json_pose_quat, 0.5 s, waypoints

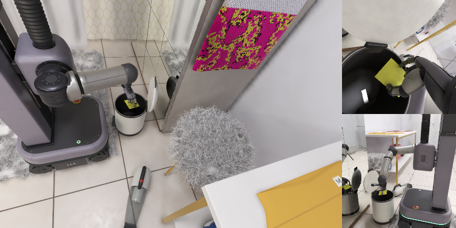R 394 59 287, -1 -1 -100, 28 -96 1, 36, tips 15 10 101, 14 81 102, 5 37 54, -9 36 47. Camera 213 -658 1197, 36 50 -79, 92 -31 23
{"arm": {"position": [0.394, 0.059, 0.287], "rotation": [0.004, 0.990, 0.139, -0.004], "gripper": 0.036, "thumb": [0.015, 0.010, 0.101], "index": [0.014, 0.081, 0.102], "middle": [0.005, 0.037, 0.054], "ring": [-0.009, 0.036, 0.047]}}

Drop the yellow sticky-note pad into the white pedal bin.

{"arm": {"position": [0.395, 0.060, 0.284], "rotation": [0.002, 0.990, 0.140, -0.001], "gripper": 0.022, "thumb": [0.015, 0.032, 0.092], "index": [0.016, 0.043, 0.095], "middle": [0.005, 0.037, 0.053]}}
